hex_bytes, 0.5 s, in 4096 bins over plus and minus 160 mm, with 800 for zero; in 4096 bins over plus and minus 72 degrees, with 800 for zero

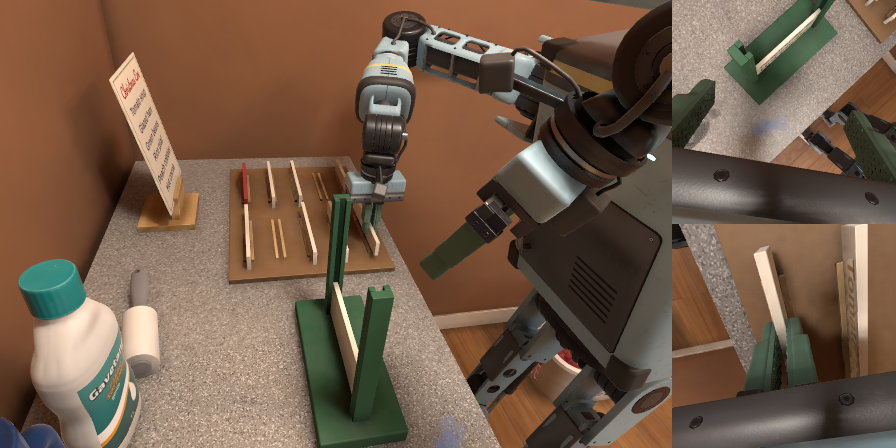R 106 495 736, 0 100 0, -98 0 -20, 7. L 144 226 328, -34 88 32, 68 -1 73, 110. Base. Camera 550, 4 56 83, 100 -7 0

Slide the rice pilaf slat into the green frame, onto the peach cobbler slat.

9189B031A8027E4802FFF800800800800800800000800800800
